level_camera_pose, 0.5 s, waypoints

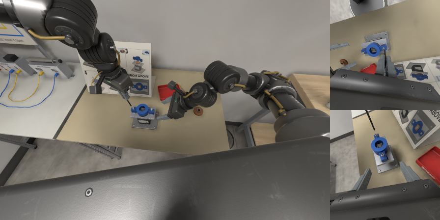R -13 468 282, -68 71 16, 23 1 97, 80. L -167 394 304, 7 100 0, -85 6 53, 5. Base. Head -8 59. Camera 1467, 0 86 51, 100 0 0
R497617320432571516523501597080 L458598326507600500415506553005 B500500500 E500500

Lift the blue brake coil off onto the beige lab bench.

R475618323441576525539500592080 L439597327546589500431536563000
